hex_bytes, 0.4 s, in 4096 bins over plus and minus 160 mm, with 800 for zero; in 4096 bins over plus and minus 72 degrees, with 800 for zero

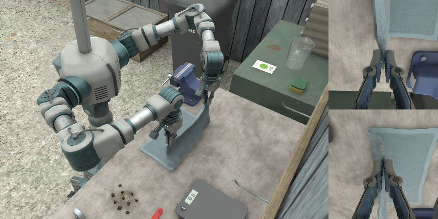R 23 851 664, 1 100 -1, -80 1 60, 2. L 187 855 882, 0 100 0, -80 0 60, 5. Base. Camera 1001, 0 72 70, 100 0 0

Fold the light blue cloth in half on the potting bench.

7EBB169FD83F7FC7F4FFF7E5B3D9E08447FB801EFD800800800
